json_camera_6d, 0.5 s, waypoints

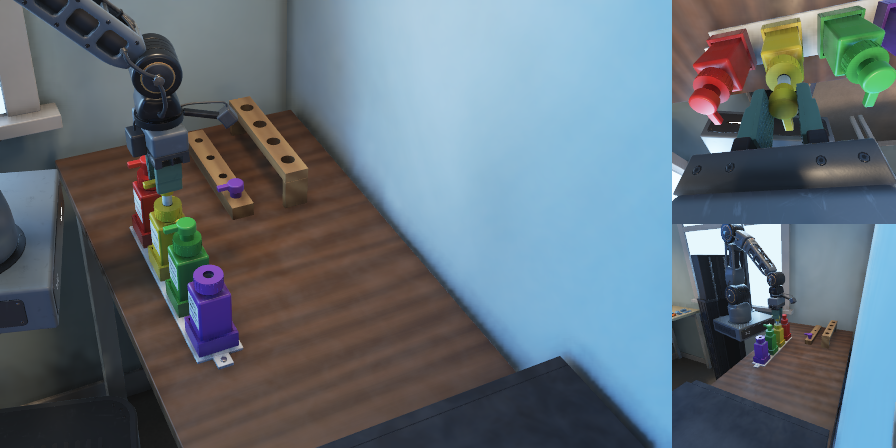R -258 -70 1344, -4 79 62, 46 56 -69, 27. Base. Camera 1728, 5 -79 -62
{"arm": {"position": [-0.258, -0.070, 1.344], "rotation": [0.887, -0.259, 0.383, 0.461, 0.562, -0.687], "gripper": 0.027}, "base": [0.000, 0.000, 0.000]}

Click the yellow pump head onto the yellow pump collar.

{"arm": {"position": [-0.258, -0.064, 1.348], "rotation": [0.887, -0.260, 0.382, 0.461, 0.562, -0.687], "gripper": 0.016}, "base": [0.000, 0.000, 0.000]}
